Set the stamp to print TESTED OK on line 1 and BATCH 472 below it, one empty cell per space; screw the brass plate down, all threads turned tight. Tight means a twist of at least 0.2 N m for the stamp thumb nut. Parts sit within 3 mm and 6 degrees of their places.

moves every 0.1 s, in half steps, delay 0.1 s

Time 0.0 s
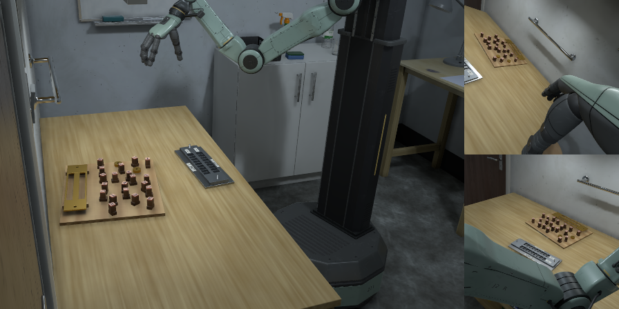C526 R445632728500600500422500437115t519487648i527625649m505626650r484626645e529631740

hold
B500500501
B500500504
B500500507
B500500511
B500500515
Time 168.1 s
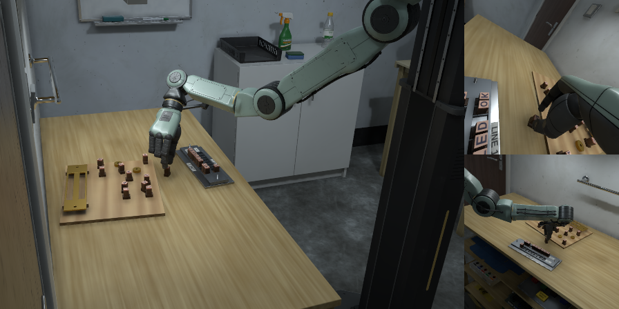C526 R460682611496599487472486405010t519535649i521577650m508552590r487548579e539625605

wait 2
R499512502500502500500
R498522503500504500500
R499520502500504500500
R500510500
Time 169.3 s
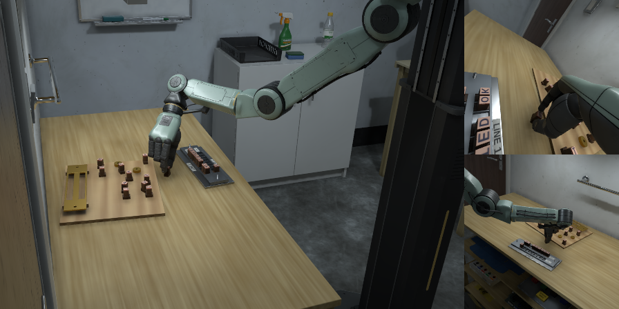C526 R459686612496599487470486406010t519536649i521576650m508552590r487548579e540626606

Rt500506500i501494500
Rt500502499i500498499
Rt500505498i501494498m500500499r500500499
R500498500t501508497i501492497m500500496r500500496
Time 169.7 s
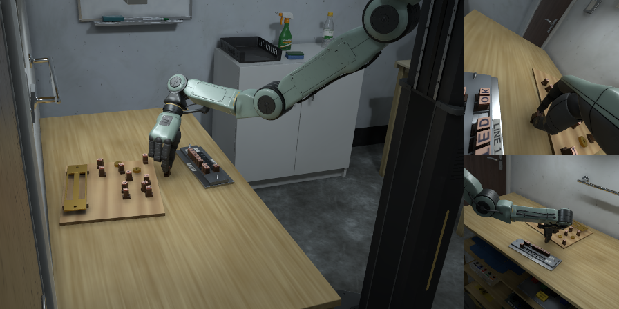C526 R460686612496599487470486406002t520541650i521572651m508552590r487548579e540626606

R500484500
R503466499499502497500m500500496r500500496
R511456502498512496500m500500496r500500497
R523454505497524498500m500500496r500500497
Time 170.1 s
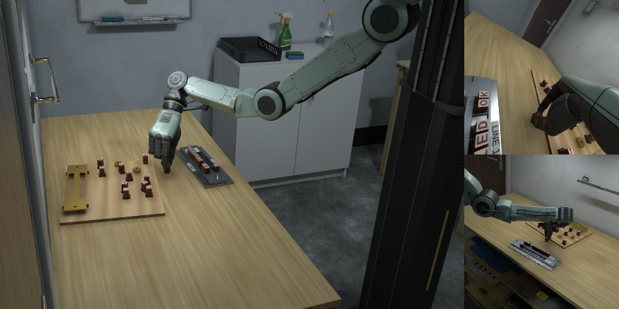C526 R460682612496599487469486406001t520541649i521571650m508553586r487548575e540626605

R536458507495530497500m500500496r500501497
R549470509493536496500
R559484513493540496500m500500496r500501497
R568492514493542496500
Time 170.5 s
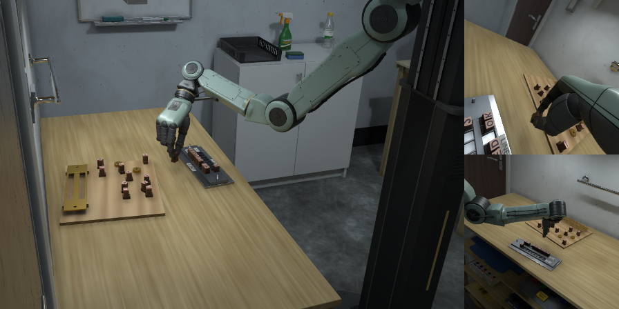C526 R467673613495599485449484415001t520541649i521571650m508553581r487549572e551635603

R578496516493548496500m500500497r500501497
R587500517491554496500m500501497
R592510518491554496500
R587522517492552497500r500501499
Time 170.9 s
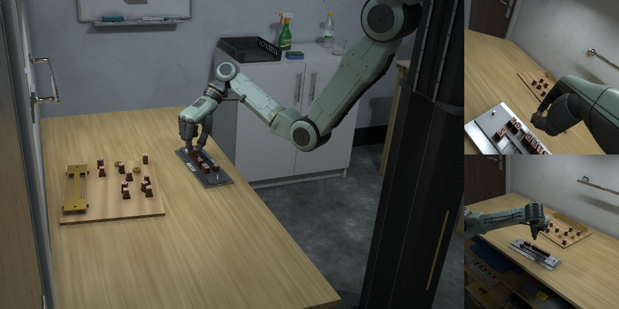C526 R483672617492598482422482440002t520541649i521571650m508553577r487550569e570648596

R560534511494538498500
R530542505494520498500
R509534504497508498500
R502518501
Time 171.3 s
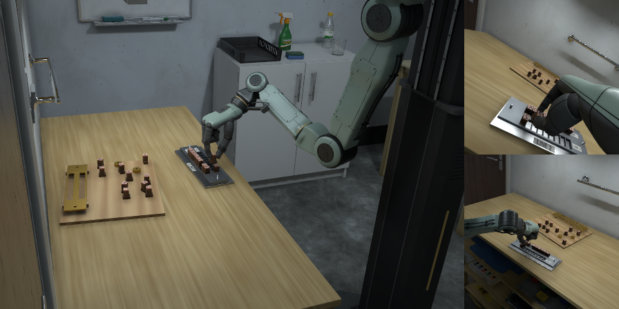C526 R497678619487597480408480465002t520541649i521571650m508554576r487551568e586654586

hold
R500500500
hold
hold
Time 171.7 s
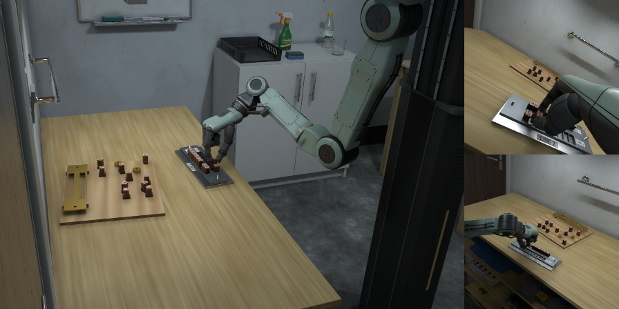C526 R497680619488597479408481466002t520541649i521571650m508554576r487551568e586654585

hold
hold
hold
hold
R502500497500504500500
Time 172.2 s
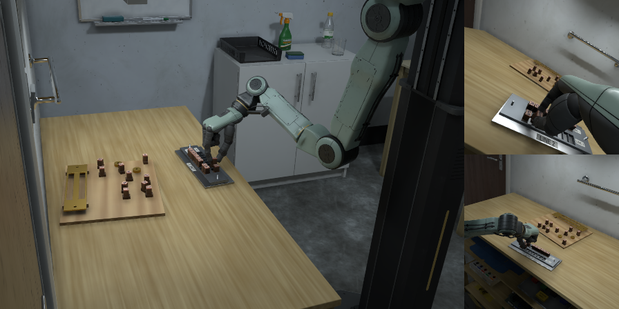C526 R497680620488597480408481466002t520541649i521571650m508554576r487551568e586654585

R504502493500506500500
R504504493
R501506498
R502506501
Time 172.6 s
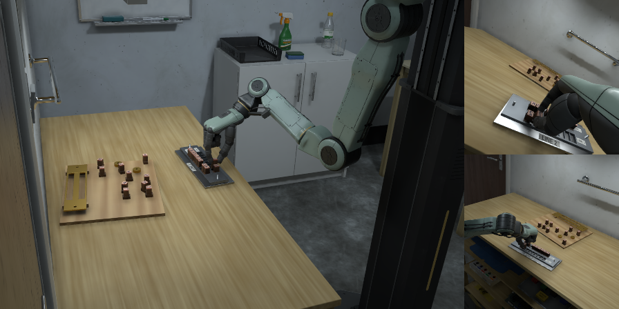C526 R497681619487597480407481469002t520541649i521571650m508554576r487551568e587655584

R503504502
R502502501502500494500
R497502498506500487500
R493502496507500486500
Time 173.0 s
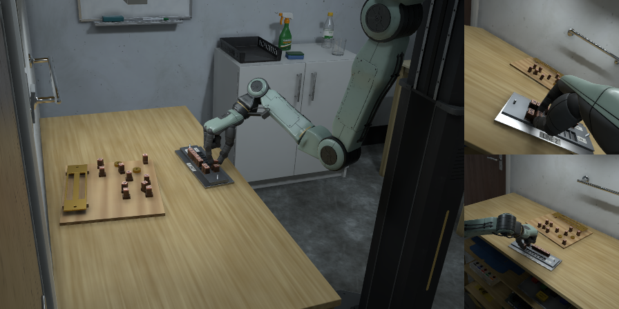C526 R498682619490598481406484468002t520541649i521571650m508554576r487551568e587655584

R492502497506500487500
R494502501506500492500
R496502502
R500502500507500504500
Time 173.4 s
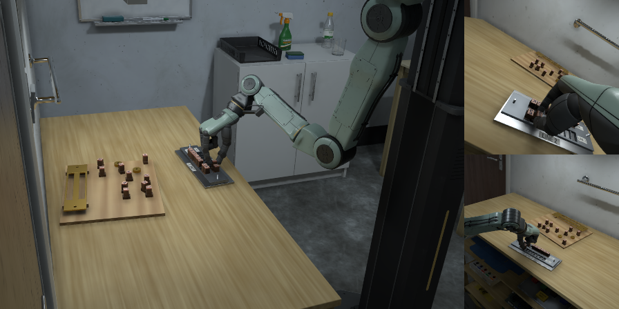C526 R497682619498599485406493468002t520542648i521571650m508554576r487551568e584654585

R502502497513500506500
R504504491516500508500
R504504491516500508500
hold
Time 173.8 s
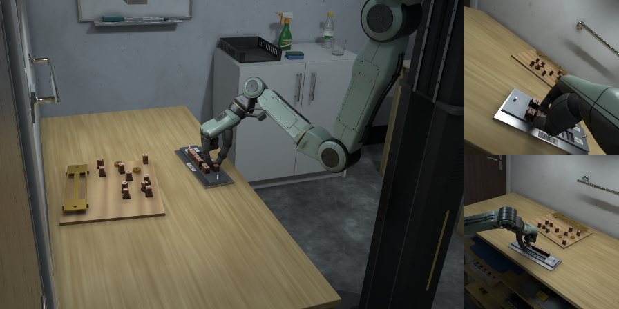C526 R497683618493600494406492467002t520541649i521571650m508554576r487551568e587655582

R499500497
hold
hold
R501502498t501506499i501494499
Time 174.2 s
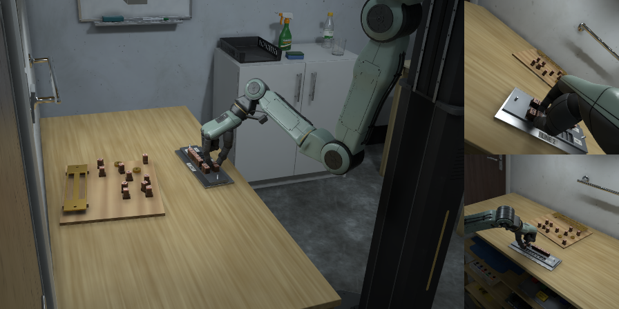C526 R497683618492600497406491467002t520541649i521571650m508554576r487551568e589655580

R501504498t500502500i500498500
Rt500499500i500501500
R500502500
R502502501i500501499
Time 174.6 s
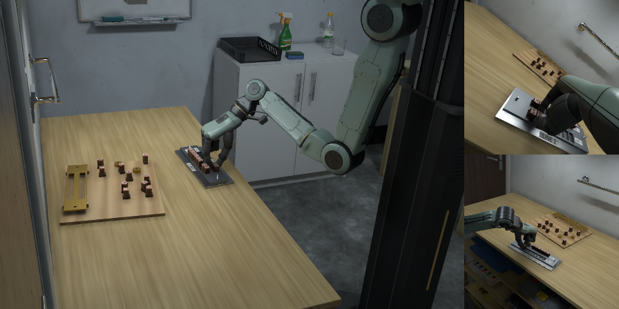C526 R497684618492600497406491467004t519540649i521572651m508554576r487551568e589655579

R502498501t501499500
R503490499t500497500i499503500
R503482499502498501500t500496500i499504500
R495474497502496501500m500500502r500499502
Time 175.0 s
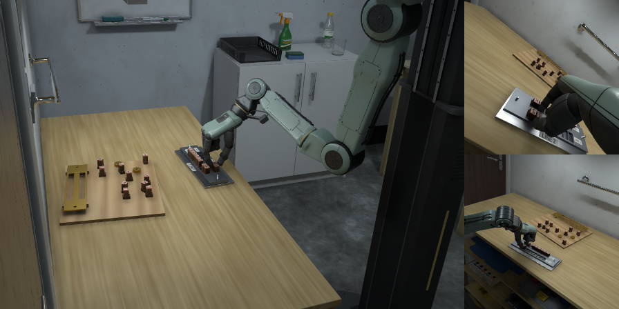C526 R498683618492600497406491467007t520538649i521574650m508554576r487551568e589655579

R482468491502492501500r500498506
R457474474502482501500m500499508r500499506
R433484460503474502500m500499505r500499507
R417490452502466504500m500499509r500499506
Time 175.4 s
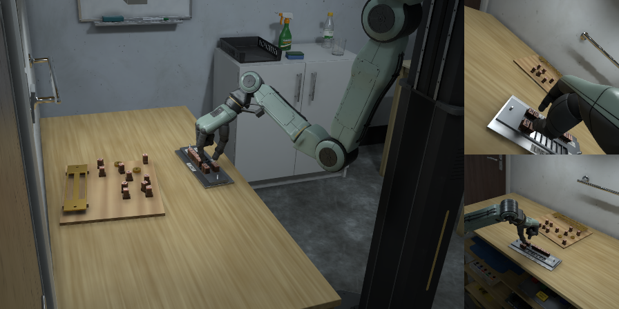C526 R491677614491600498410491457010t519536649i521577650m508553581r487550573e585654582

R410494448504460505500m500500506r500499505
R408496444503458507500m500500506
R408498444501456506500
R407498445501456506500r500500501
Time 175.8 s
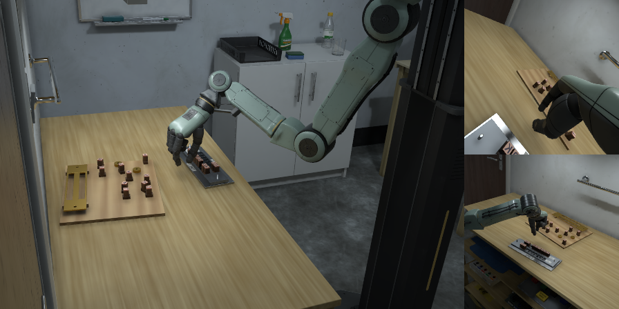C526 R471676602489599497427490432010t519536649i521577650m508552588r487549579e570650587

R408498446502456508500
R413500447502460508500m500500501
R418502450500462507500
R425502457498466506500
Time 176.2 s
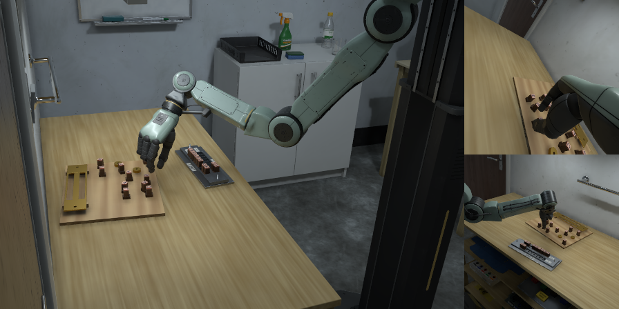C526 R452676590486599495453489413010t519536649i521577650m508552589r487549580e550639590

R433502463498474506500
R441504466500476507500
R448508470501480506500
R456514476499484504500
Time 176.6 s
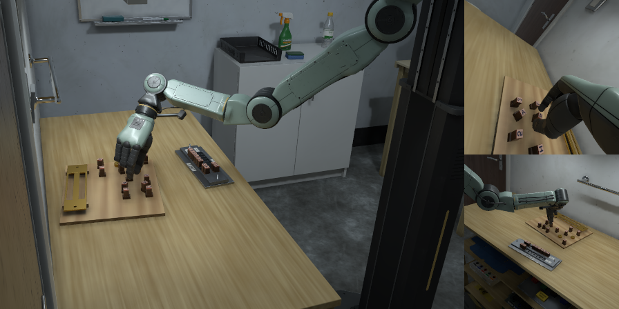C526 R437677581484598491473487405010t519536649i521577650m508552590r487549580e533626591

R472514484501490503500
R490510493499496502500
hold
hold
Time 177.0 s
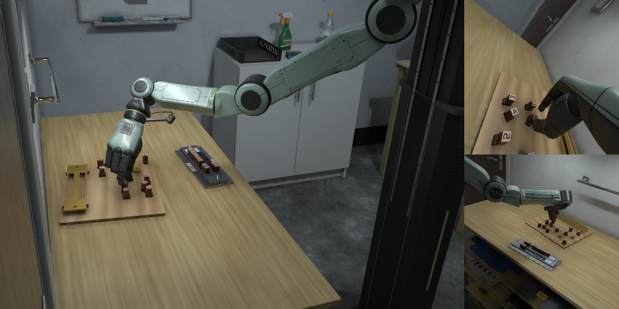C526 R432680578484598489479486403010t519536649i521577650m508552590r487549580e525617591

hold
hold
hold
hold
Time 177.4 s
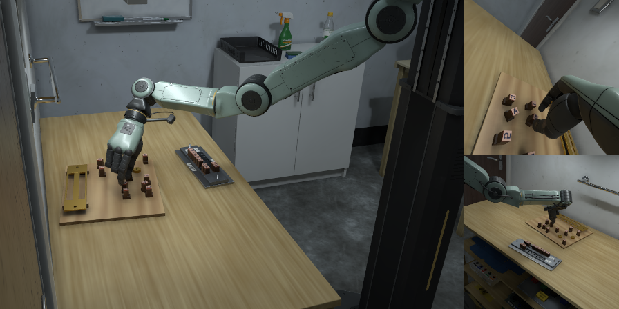C526 R432679579483598489479486403010t519536649i521577650m508552590r487549580e525617591

R500512500502500501500
R502522501
R500520500
R500512500
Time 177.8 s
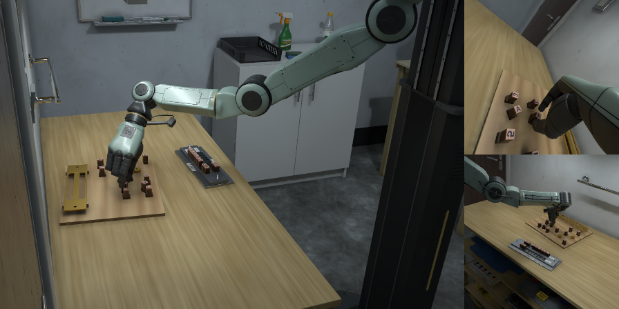C526 R433682579483598490479486403010t519536649i521577650m508552590r487549580e525617591

R500504500
hold
hold
hold
